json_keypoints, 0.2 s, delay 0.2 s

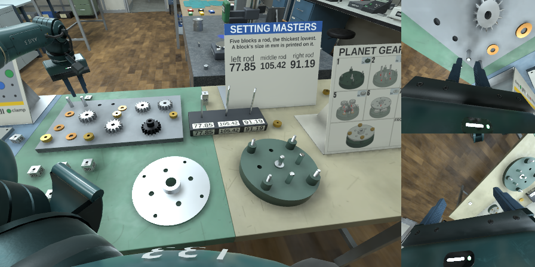R 382 -291 334, 0 0 -100, 0 100 0, 110. L 399 724 82, 5 15 -99, -93 36 1, 28. Base. Head 30 43. Camera 101 42 442, 63 37 -69, 51 -86 0
{"right": {"points": [382.1, -291.2, 454.4, 382.1, -356.2, 334.4, 382.1, -226.2, 334.4]}, "left": {"points": [393.2, 705.4, 200.5, 376.9, 732.6, 82.2, 422.1, 715.3, 81.9]}, "base": [0.0, 0.0, 0.000], "head": [0.532, 0.756]}

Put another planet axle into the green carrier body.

{"left": {"points": [393.9, 706.0, 180.4, 377.6, 733.2, 62.2, 422.8, 716.0, 61.9]}, "base": [-0.1, 0.1, 0.000], "head": [0.531, 0.755]}
